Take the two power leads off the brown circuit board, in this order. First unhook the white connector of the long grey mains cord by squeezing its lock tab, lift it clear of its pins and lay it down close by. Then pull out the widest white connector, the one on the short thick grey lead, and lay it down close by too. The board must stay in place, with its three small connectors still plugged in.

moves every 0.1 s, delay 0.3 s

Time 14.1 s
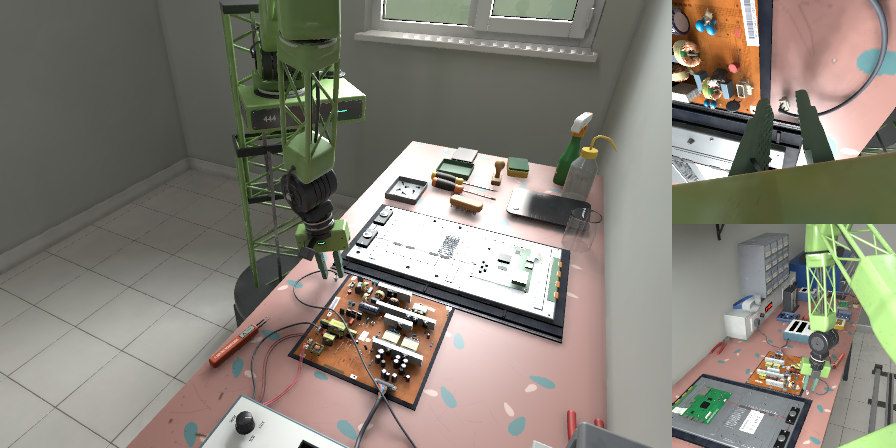C533 R498661442520598497403521513026e488482434

R520492463499506507500
R517496463498506508506
R513498472498504506500
R507498481498503504500
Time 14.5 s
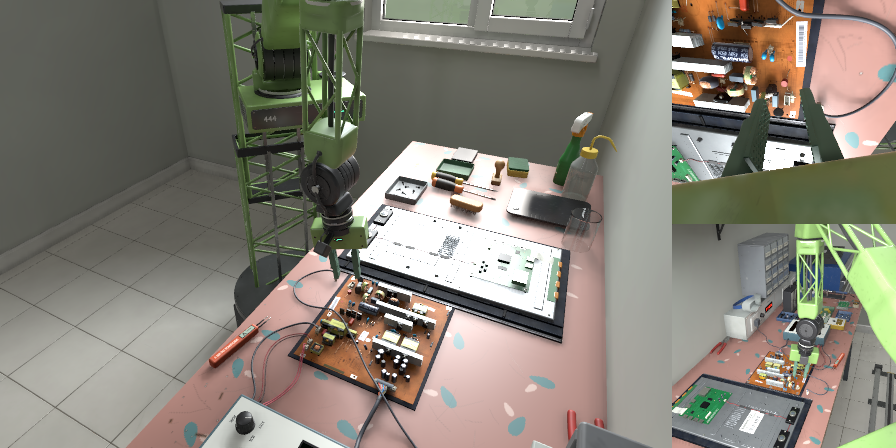C533 R506653429512599496403513520038e497475440

R504498483498502503500
R506499483498502503500
R505499484497502503500
R504499484497502503500
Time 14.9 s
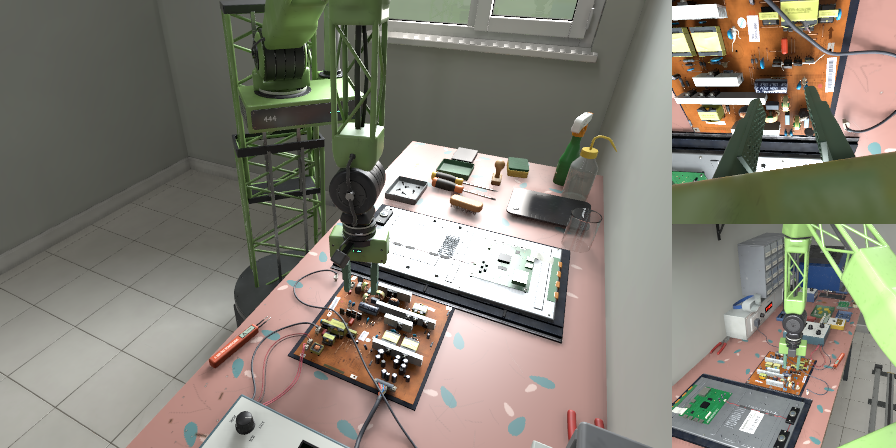C533 R511652418503600493404505526044e503476442

R504500484497503503503
R508500474494504504500
R510499462491506506500
R512500452489507506500
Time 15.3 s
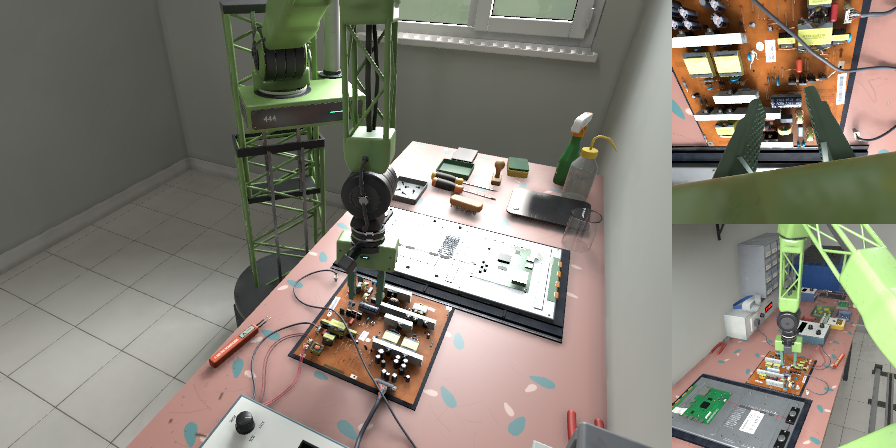C533 R513652411499599490404502529044e506477442

R512500447488508506500
R511500448488508505500
R510503457489507504500
R507506469492504502500
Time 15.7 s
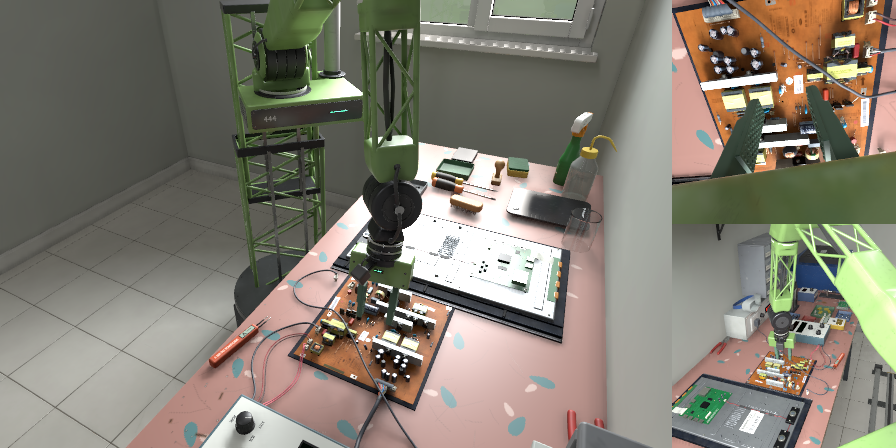C533 R517653394489597478407498538047e512482441

R504508482496502501500
R502507491498501500500
R501504497
R500501499
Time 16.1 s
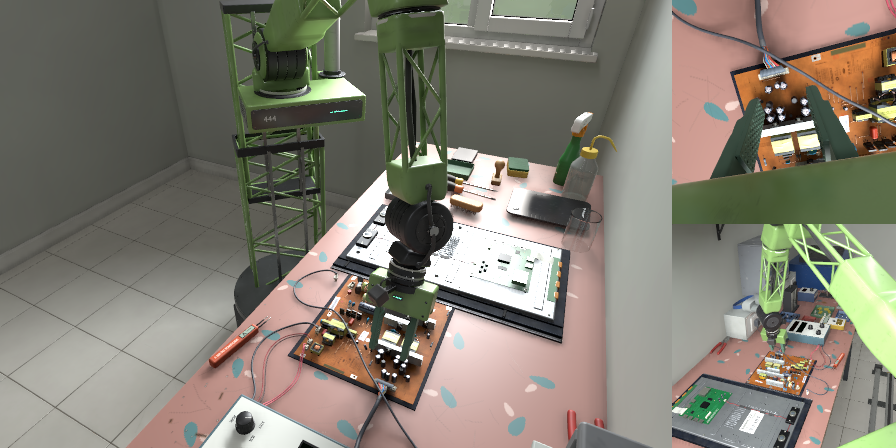C533 R520654377482592466411499546047e516489438

hold
hold
R498508497500499500500
R497516493
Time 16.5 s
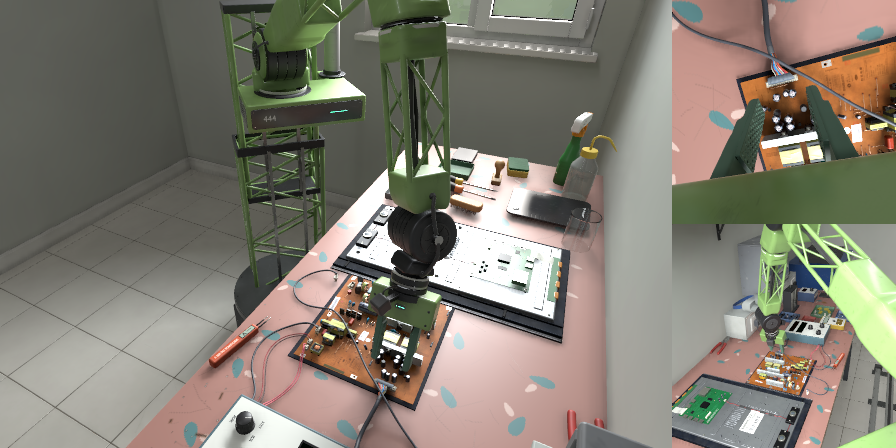C533 R521656376482592465411500546047e516490438

R497518492
R497514494
R498511496
R499510497
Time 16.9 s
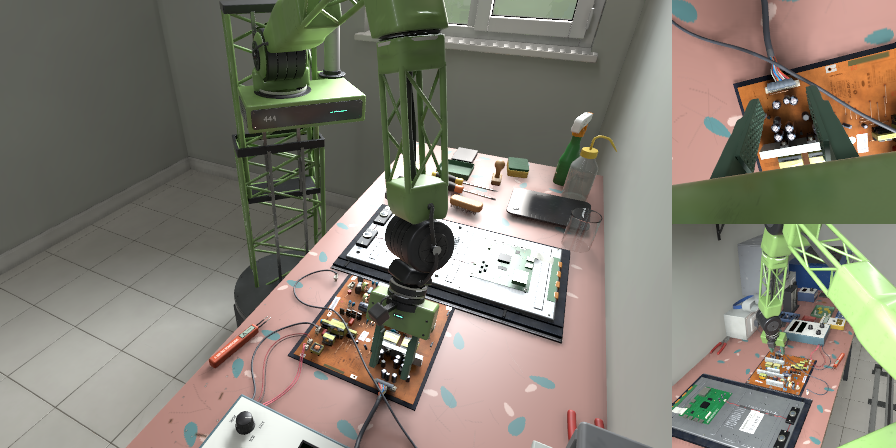C533 R520661373482592465411500546047e516495435

R499505498
R499503499
hold
R500503499500499500490
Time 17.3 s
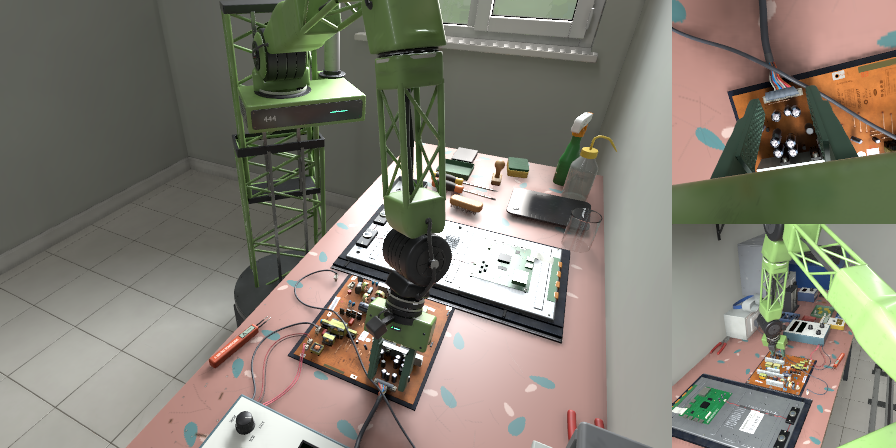C533 R519665372482592465411500546047e515499433

R500503499500500500490
R500503499500500500490
R500502500500500500460
hold
hold
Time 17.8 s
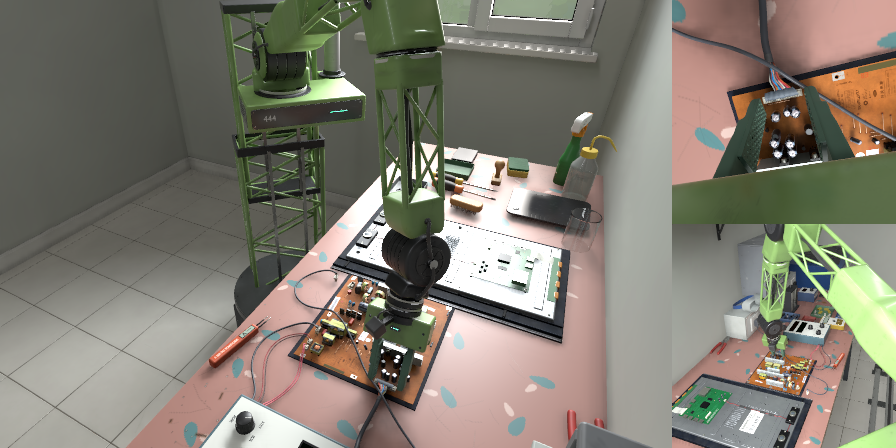C533 R519665372482592465411500546041e515499433

R499502500499500501500
R499502500496500503500
R499501499492500505500
R499501499489500506500
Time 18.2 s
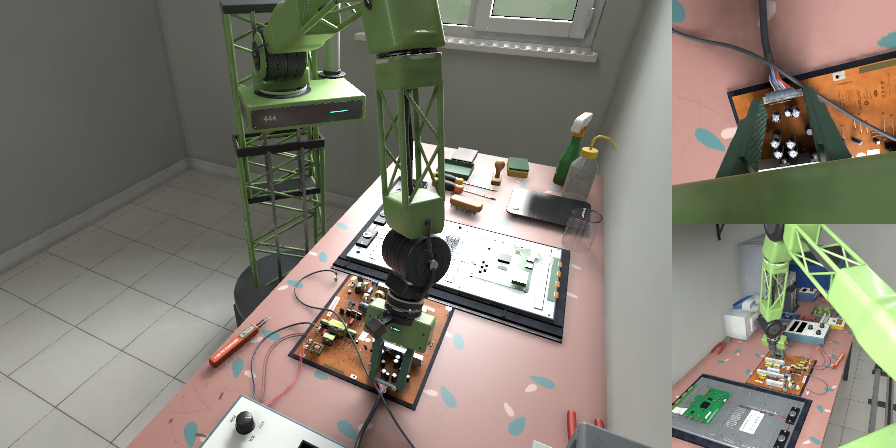C533 R519665372482592465411500546041e515499433

R500500499489500505500
R501501500494499503500
hold
R500498500
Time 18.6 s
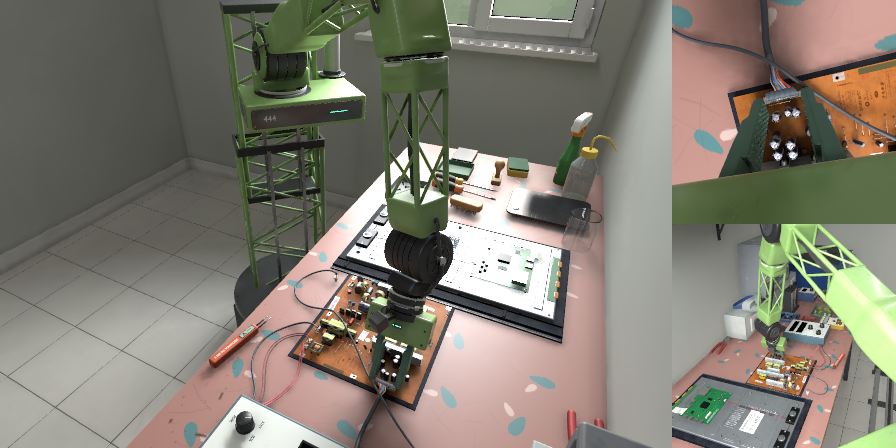C533 R519665372476585453411500546037e520501434

R500495500
hold
hold
hold
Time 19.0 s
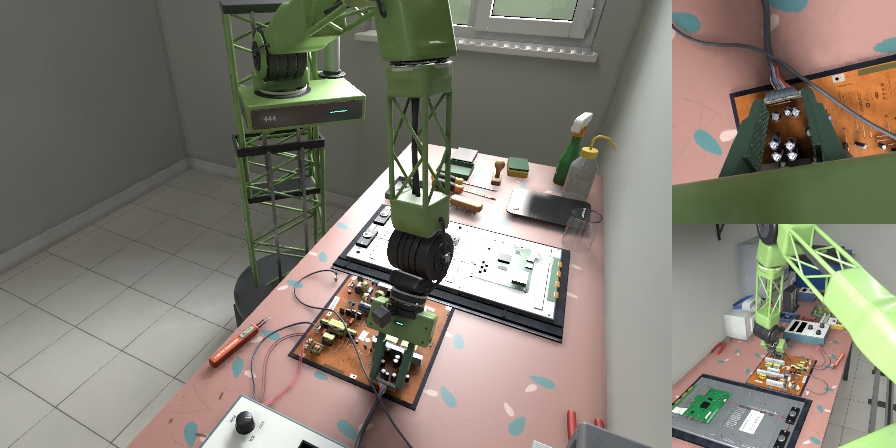C533 R519664372475584452411500545037e521500435

hold
hold
hold
R500494501
R501490500500501500500
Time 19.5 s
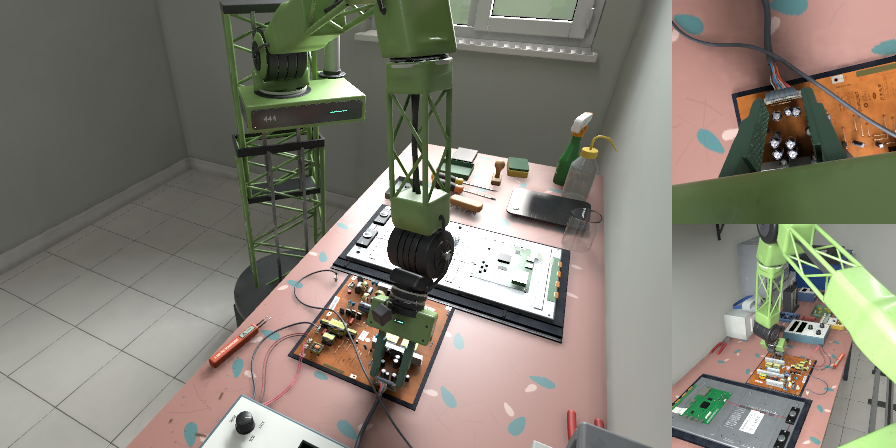C533 R519663372476584452411500545037e521500435

R504491497501505500500
R507494494503509499500
R509496492504512498500
R508498492504513497500
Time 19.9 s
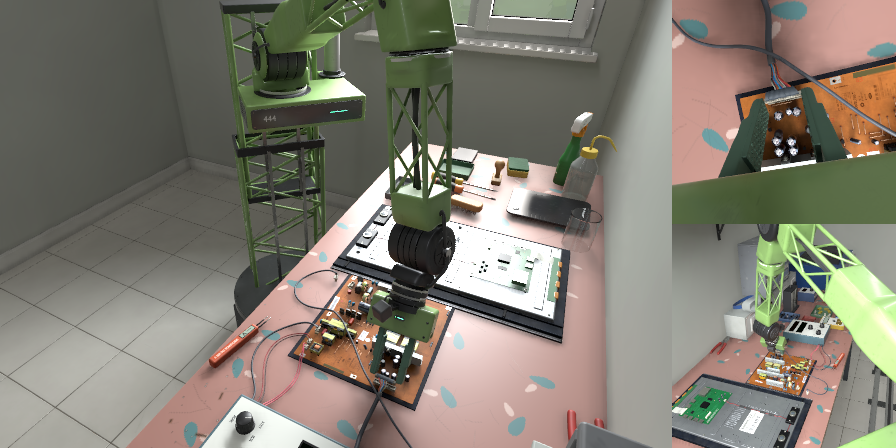C533 R519661371474584453412500548037e521498436

R509500492503513497500
R509501491503514496500
R509502491504515496500
R509504490504516496500
